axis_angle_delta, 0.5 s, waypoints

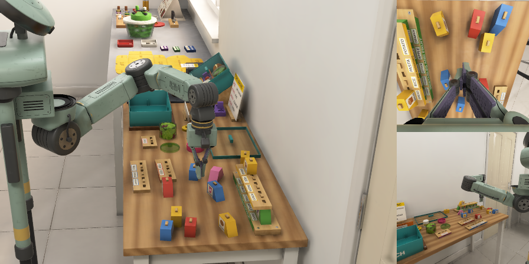R 638 -167 142, 0 0 -100, -99 14 0, 0. Base. Camera 218 -1609 926, 25 88 -40, 96 -26 3

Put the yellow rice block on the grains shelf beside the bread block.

position: -8.1 -4.0 -5.6; rotation: 0.05 -0.03 -1.00 5.8; gripper: 4.4
base: 0.0 0.0 0.0
